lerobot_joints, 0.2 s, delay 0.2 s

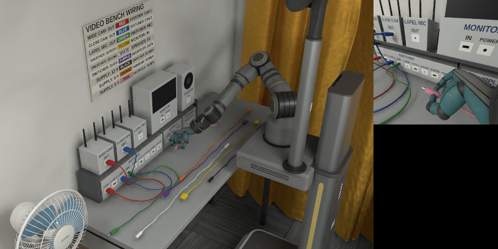R joints 50 71 62 128 20 -28 -39, 452 197 69, -1 62 -79, 100 2 0, 3, tips 15 27 90, 15 47 92, 6 38 53. Torso joints 590. Base. Camera -453 1535 1174, 46 -72 -52, -84 -54 0
{"j1.pos": 49.5, "j2.pos": 71.5, "j3.pos": 62.1, "j4.pos": 128.2, "j5.pos": 20.5, "j6.pos": -28.2, "j7.pos": -39.1, "grip.pos": 3, "thumb_x.pos": 14.9, "thumb_y.pos": 27.4, "thumb_z.pos": 90.1, "index_x.pos": 15.4, "index_y.pos": 47.3, "index_z.pos": 92.1, "middle_x.pos": 5.6, "middle_y.pos": 38.0, "middle_z.pos": 53.1, "t1.pos": 590.2, "forward.pos": 0.0, "left.pos": 0.0, "turn_left.pos": 0.0}

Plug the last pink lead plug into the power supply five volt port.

{"j1.pos": 50.1, "j2.pos": 64.6, "j3.pos": 68.2, "j4.pos": 128.5, "j5.pos": 33.4, "j6.pos": -40.9, "j7.pos": -32.5, "grip.pos": 0, "thumb_x.pos": 15.7, "thumb_y.pos": 33.2, "thumb_z.pos": 87.8, "index_x.pos": 16.4, "index_y.pos": 42.2, "index_z.pos": 89.5, "middle_x.pos": 5.6, "middle_y.pos": 37.8, "middle_z.pos": 53.2, "t1.pos": 590.5, "forward.pos": 0.0, "left.pos": 0.0, "turn_left.pos": 0.0}
